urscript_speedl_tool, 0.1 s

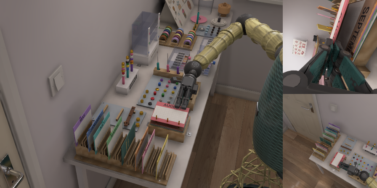R 188 983 1110, -32 20 -93, 8 98 19, 2. Base. Camera 1091, 1 64 77, 100 -1 0

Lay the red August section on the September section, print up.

speedl(in_tool([-0.008, 0.038, 0.014, 0.00, 0.00, 0.00]), a=5)
rq_move(255)
set_base([0.000, 0.000, 0.00])
